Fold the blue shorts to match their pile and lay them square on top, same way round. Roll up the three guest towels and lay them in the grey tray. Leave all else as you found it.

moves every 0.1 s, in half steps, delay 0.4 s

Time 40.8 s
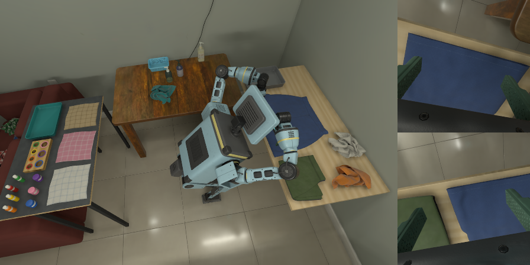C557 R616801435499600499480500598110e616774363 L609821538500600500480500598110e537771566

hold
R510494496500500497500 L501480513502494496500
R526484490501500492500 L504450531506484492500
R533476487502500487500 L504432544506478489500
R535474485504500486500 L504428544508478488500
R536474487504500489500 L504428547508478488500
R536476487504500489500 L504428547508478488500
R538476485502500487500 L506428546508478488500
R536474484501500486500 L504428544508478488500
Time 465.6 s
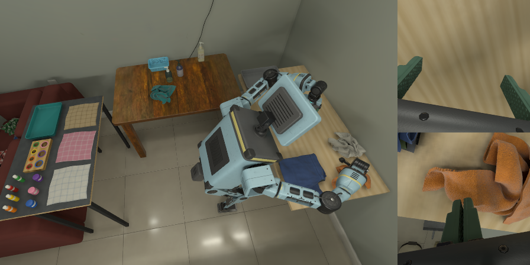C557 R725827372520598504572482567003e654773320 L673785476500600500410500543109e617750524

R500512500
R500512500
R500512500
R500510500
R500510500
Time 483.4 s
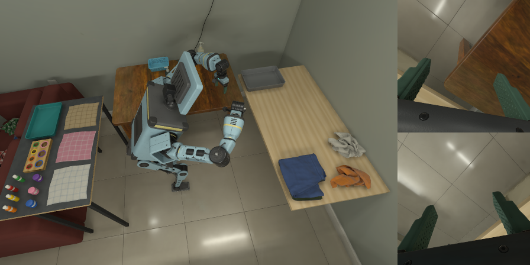C557 R549787446500600500544500590077e520752377 L532785535500600500444500583088e479751586

hold
B500500503
B500499508
B500499515
B499499522
B499498529
B499498535
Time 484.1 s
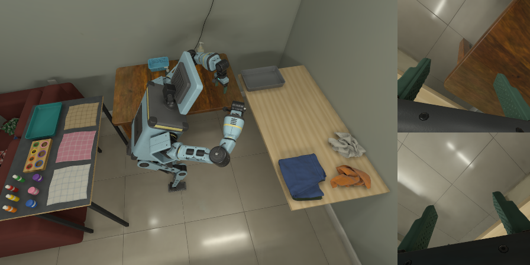C557 R549787446500600500543500590077e521752377 L532784535500600500443500582088e479751586

B498498541
B498497546
B498496552
B498496557
B498496562
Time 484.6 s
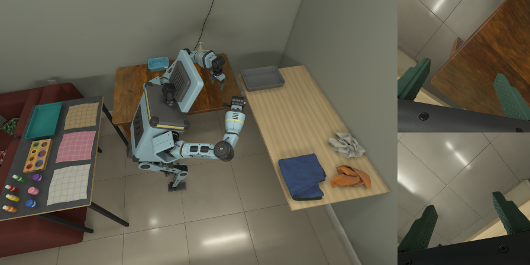C557 R550787458500600500535500594077e528752386 L525784544500600500436500577088e467751591

B498496567
B498496571
B498496573
B498495576
B497495579
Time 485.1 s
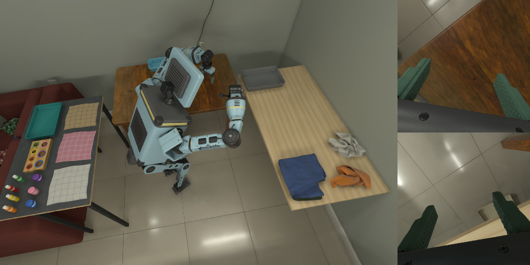C557 R547787483500600500515500599077e541752408 L505784562500600500422500562088e439751596

B497495581
B497495582
B498495583
B498495583
B497495582
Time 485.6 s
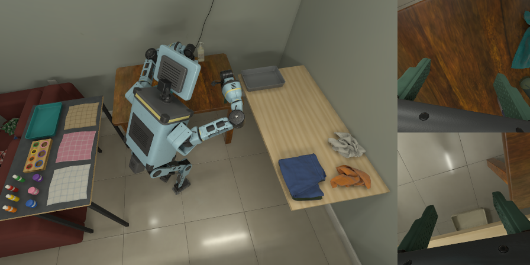C557 R536787516500600500486500599077e550752443 L473784581500600500407500537088e400751594

B497495582
B497495580
B498495578
B498495575
B498495571
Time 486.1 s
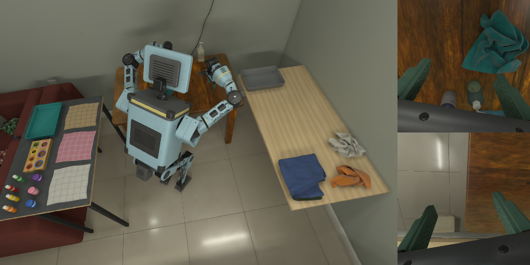C557 R512787548500600500456500590077e549752483 L432785589500600500400500506088e358751579

B498496568
B498496565
B498496561
B498497555
B498497549
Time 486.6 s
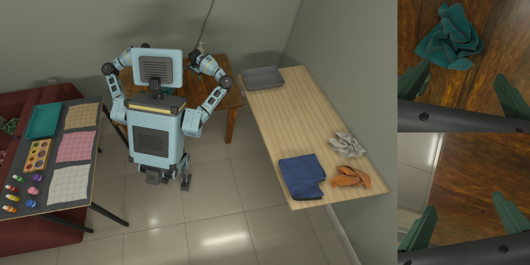C557 R482787569500600500431500573077e537752518 L394785585500600500403500477088e327751554

B498497544
B499498538
B499498532
B499498525
B499499519
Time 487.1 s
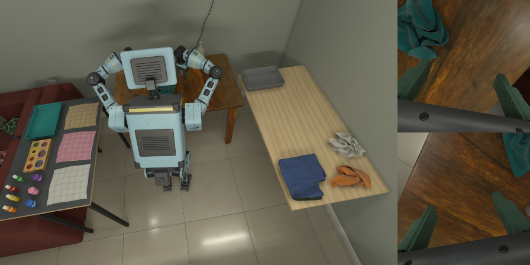C557 R456787579500600500417500556077e521752541 L366784575500600500410500455088e308751529

B500499512
B500500506
hold
hold
hold
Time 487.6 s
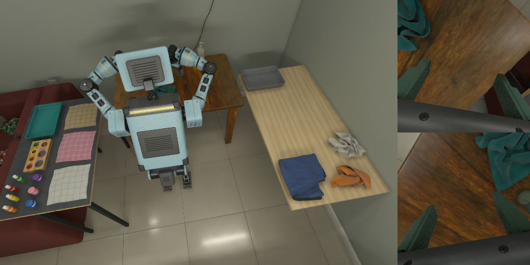C557 R442787581500600500411500545077e510752552 L353784566500600500416500445088e300751514

R493508498500496500500
R486518496500492500497
R482522495500488500500
R479524494500486500500
R479528494500486500500
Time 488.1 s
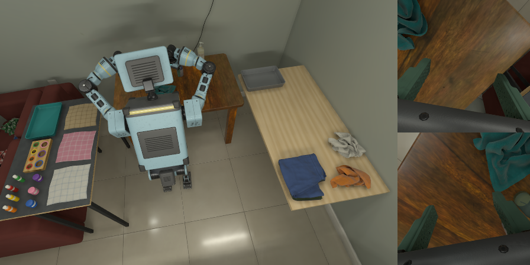C557 R441787582500600500411500545077e510752552 L352784566500600500417500445088e300751514

R479530494500486500500
R475530493500486500500
R474532491500484500496
R474532491500482500500
R474534491500482500495
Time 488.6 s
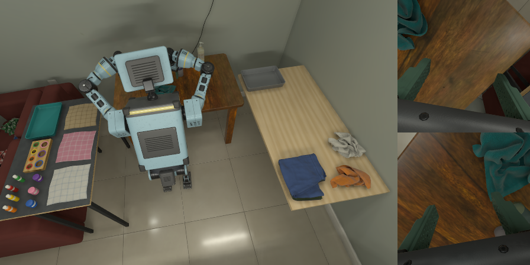C557 R436794580500600500406500533074e507756555 L352784566500600500417500445088e300751514

R472534493500482500500
R472536493500482500500
R472536493500484500500
R472534493501484501496e481510506
R474532491501484501500
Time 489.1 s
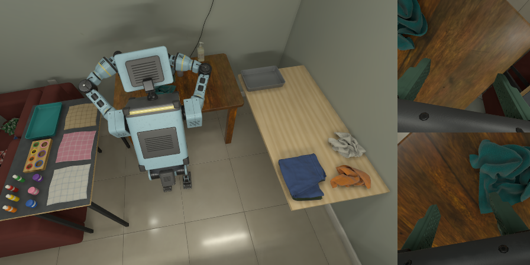C557 R429802578500600500402500519068e503759557 L352784566500600500417500445088e300751514

R474530491500484500500
R476532494500484500500
R476530494500484500497
R479526494500486500500
R481524493500488500500
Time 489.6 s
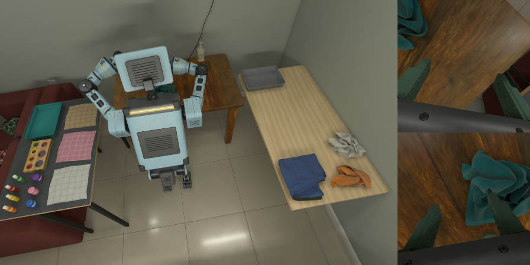C557 R422811576500600500400500503064e497763559 L352784566500600500417500445088e300751514

R482524495500488500500
R486520496500490500500
R490510498
hold
R500500500
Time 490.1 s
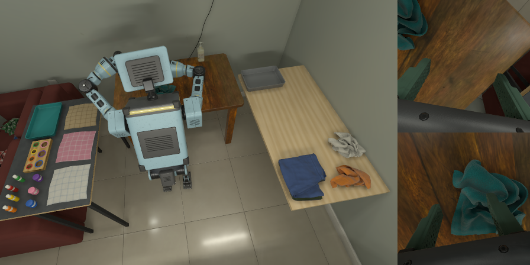C557 R415819574500600500401500489061e492768560 L352784566500600500417500445088e300751514

hold
R501502499500500500497
R504508499
R510516499
R511520498
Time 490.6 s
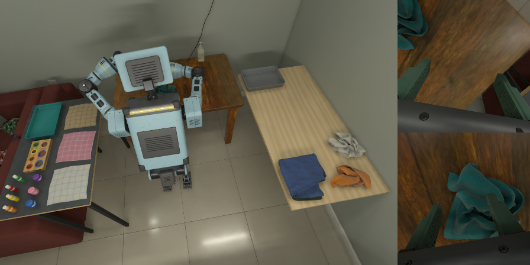C557 R413822573500600500401500485061e490769560 L352784566500600500417500445088e300751514

R513522497500500500494
R513526497
R511530498500500500497
R511532498e514508498
R510532499501498501497
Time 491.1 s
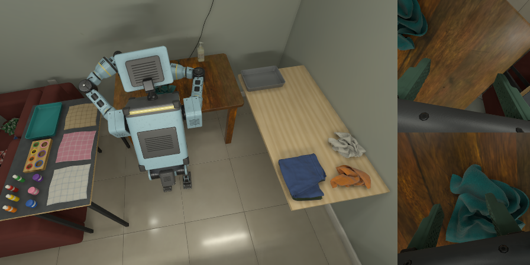C557 R415826573500600500401500485053e492771560 L352784566500600500417500445088e300751514

R508530501
R508532501
R506532500
R503532500
R503530500
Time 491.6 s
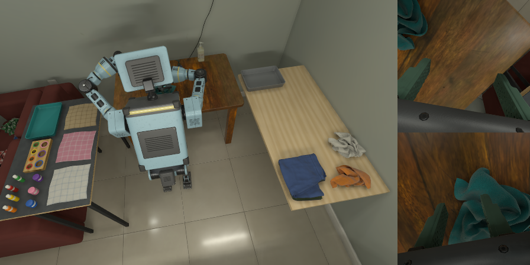C557 R418834572499600500401499484046e495774560 L352784566500600500417500445088e300751514

R503526500501500499497
R501524501
R500520500
R500512500
hold
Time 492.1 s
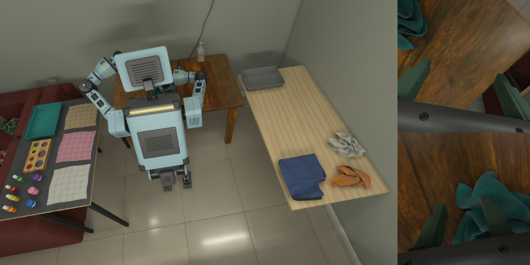C557 R420842572499600500401499484046e496779559 L352784566500600500417500445088e300751514

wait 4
R500502500
R500506500
R500508500
R500508500
R500510500
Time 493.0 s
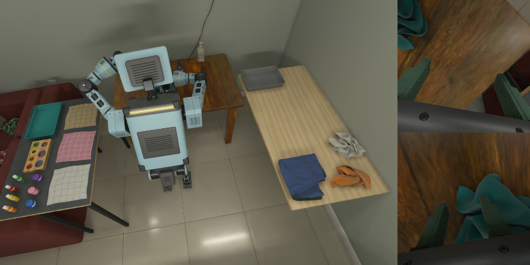C557 R420846572500600501401500484043e496782559 L352784566500600500417500445088e300751514

R500510500
R500510500
R500508500
R500508500
R500510500
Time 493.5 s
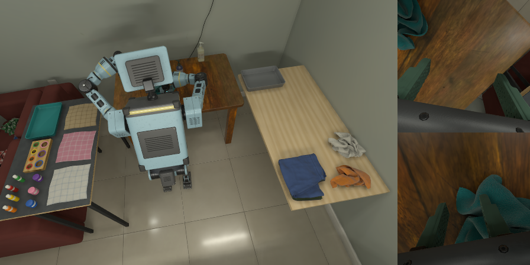C557 R420848572500600501401500484043e496783559 L352784566500600500417500445088e300751514

R500510500
R500508500
R500508500497502500500
R500510500
R499510499500500500500
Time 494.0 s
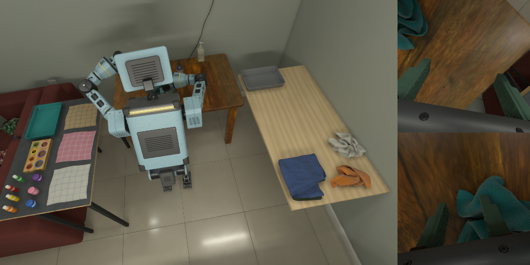C557 R420851572500600501401500484043e496784559 L352784566500600500417500445088e300751514

R500508500e499496501
R500508500
R499508501
R500510500
R500510500
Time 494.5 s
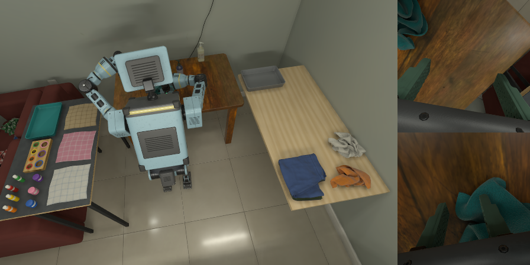C557 R420853572500600500401500484043e495786559 L352784566500600500417500445088e300751514

R500510500
R500508500
R500508500
R500510500
R500508500
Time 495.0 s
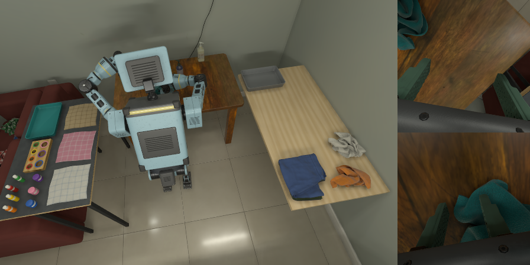C557 R420856572500600500401500484043e495786559 L352784566500600500417500445088e300751514

hold
R500500500
hold
hold
hold
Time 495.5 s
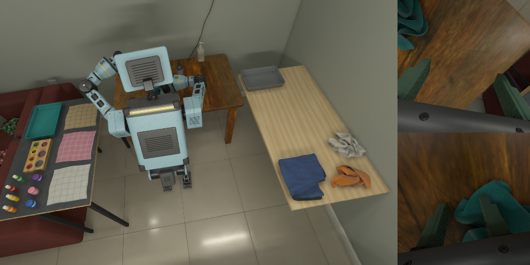C557 R420857572500600500401500484043e495787559 L352784566500600500417500445088e300751514

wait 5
R500502500
R500504500
hold
R500504500500500500493
hold
hold
hold
R501504501499500499491
hold
hold
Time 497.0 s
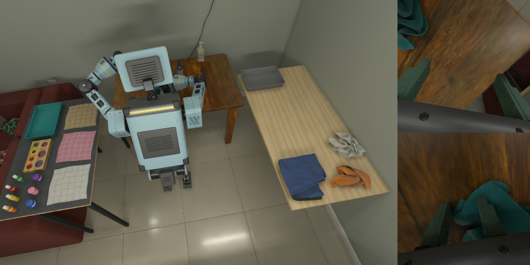C557 R419858572499600500401499484037e495787559 L352784566500600500417500445088e300751514

hold
R501504499501500499493
hold
R503504500499500499492
hold
R501504499500500500493
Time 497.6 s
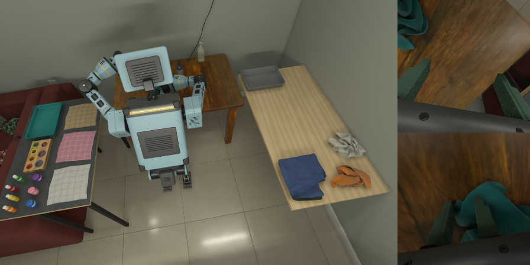C557 R419858572499600500401499484028e495788559 L352784566500600500417500445088e300751514

R501504499500500500493
R500504500
hold
hold
R501504499499500499490
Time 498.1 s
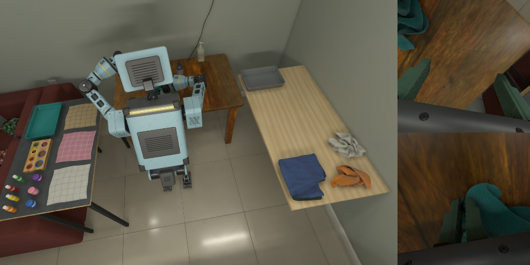C557 R419858572499600500401499484006e495788559 L352784566500600500417500445088e300751514

hold
hold
R500506500
hold
R501504499
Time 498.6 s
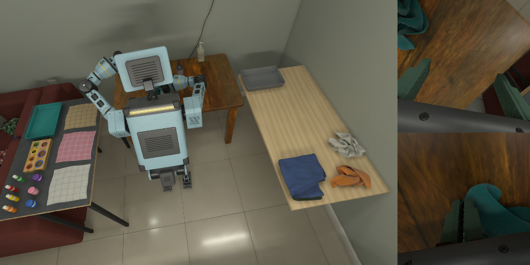C557 R419858572500600500401500484004e495788559 L352784566500600500417500445088e300751514

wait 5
R501494499 L500500500500502500500
R501484499 L500500500500506500497
R500478497 L499500499500508500500
R500476497 L497500497500508500500
R500474497 L497500497500508500500
R500472497 L499502499500508500495
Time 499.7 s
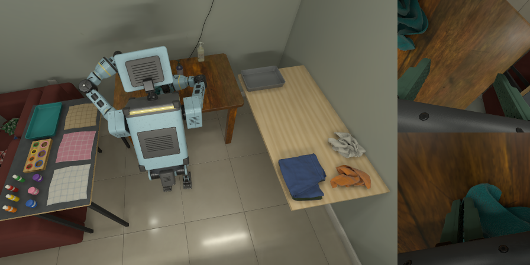C557 R420857572500600500401500484004e495787559 L352784566500600500416500445088e300751514

R502470496 L499502499500508500500
R502468496 L497500497500510500500
R500468497 L499498496500510500500
R500468497 L499500496500510500497
R500466497501500499500 L499500496500512500500e496494493
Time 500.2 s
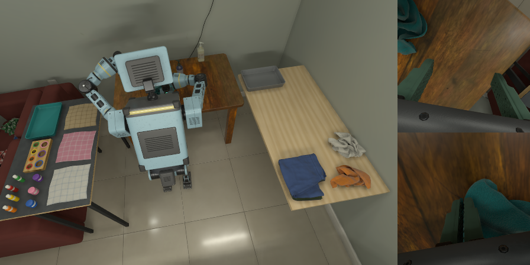C557 R420851571500600499401500484004e496784559 L352785565500600500413500452080e300752513

R502464496503500500500e506474500 L496500496500516500500
R502464496503500500500 L498500494500518500500
R503462497503502500500 L498500494500518500500
R502462496 L495500494500520500500
R500460497503500500500 L496500493500520500497
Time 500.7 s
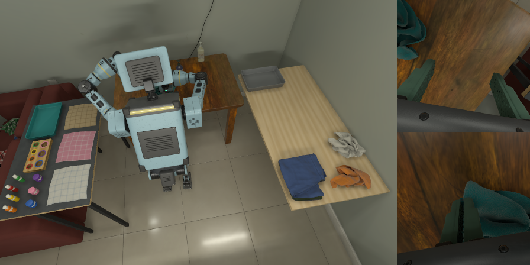C557 R420842571500600500401500484004e496780560 L351785565500600500408500461077e299751512

R502462496 L496500490500520500500
R502460496503500500500 L495500491500520500500
R500458494503500500500 L495500491500520500500
R502458496503500500500 L495500491500520500500e494494490
R502458496503500500500 L495500491500520500500e494486487
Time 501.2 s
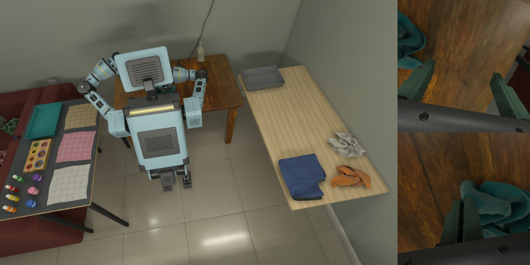C557 R420830569500600503401500485004e498773559 L350784563500600500402500480074e297752511

R502458496503500500500 L495500491500522500500e494488487
R502458496503500500500 L495500491500522500500e495490488
R502460496503500500500 L495500491500520500497
R502458496503500500500e500472497 L495500491500520500500
R500458497503500500500e503472495 L495500491500522500500
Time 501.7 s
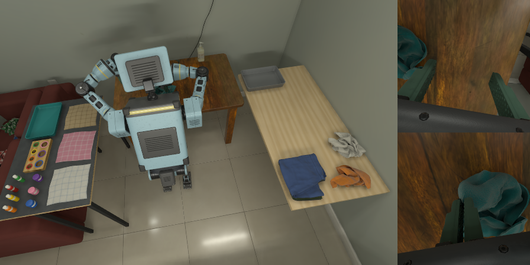C557 R421820568499600505401500485004e499768559 L349784560500600500400500498074e296751509

R501456499504500502500e503474495 L493500493500520500500
R503458497506500500500e503476495 L493500493499520501500
R501456499506500500500 L493498493500520500500
R501462499506500500500 L493502493500518500500
R501460499506500500500 L493500493500518500500
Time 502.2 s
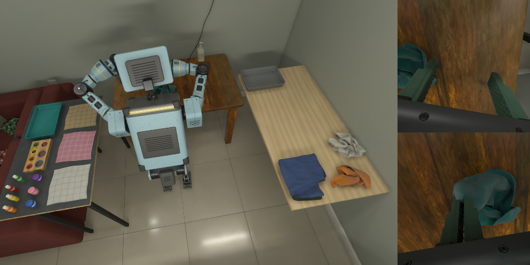C557 R421808567499600508401500484004e499761558 L348784558500600500402500518071e294751506

R504460499506500500500 L495500494500518500497
R504462499504502502500 L495500494500518500500
R504462499504502502500 L493500493500518500500
R503462500506500500500 L492500494500518500500
R501464499 L493500495500516500500
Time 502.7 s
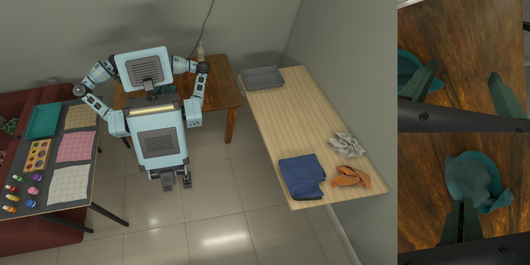C557 R422796567498599514401500484004e499755556 L346784556500600500407500536071e292752505

R501466499506500500500 L495500494499516501500
R504466499506500500500 L495500494499516501500
R504468499 L493500495500514500500
R503468500503500500500e505478490 L493500495500514500500
R503470500506500500500 L493500495500514500500
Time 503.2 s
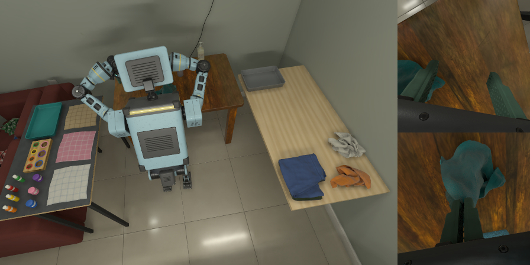C557 R423786567497598518401500485004e500750555 L344784554500600500414500551068e291753503

R503470500 L495500494500512500500
R503474500503500500500 L496500496500512500500
R503474500504500502500 L495500497500512500500
R503476500504500502500 L495500497500512500500
R503480497503500500500 L496500496500510500500
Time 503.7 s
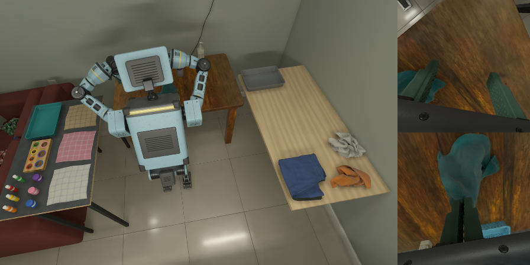C557 R424776567497597523401500484004e500744552 L342784553500600500423500564068e289755502

R501488499
hold
hold
hold
R500498500
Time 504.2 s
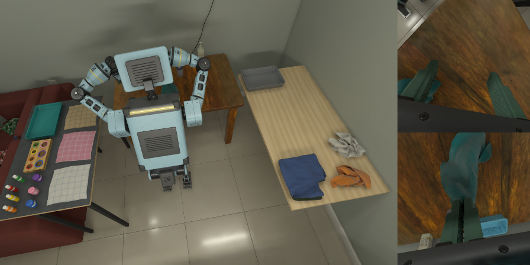C557 R424770567496597525401500484004e500741551 L341784551500600500430500572068e289755501

hold
hold
hold
hold
hold
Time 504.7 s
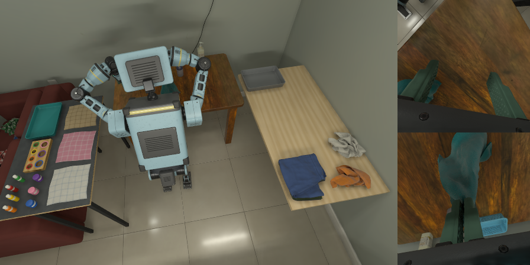C557 R424770567496597525401500484004e500741551 L341784551500600500430500572068e289755501

hold
hold
hold
hold
hold
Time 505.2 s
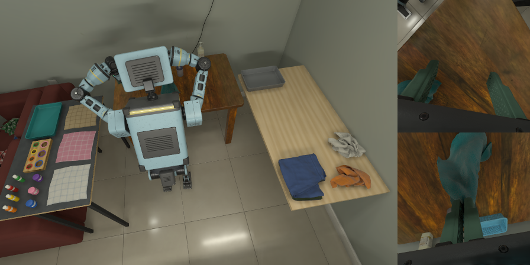C557 R424770567496597525401500484004e500741551 L341784551500600500430500572068e289755501

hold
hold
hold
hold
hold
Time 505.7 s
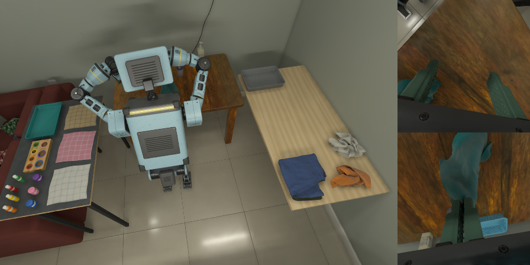C557 R424770567496597525401500484004e500741551 L341784551500600500430500572068e289755501

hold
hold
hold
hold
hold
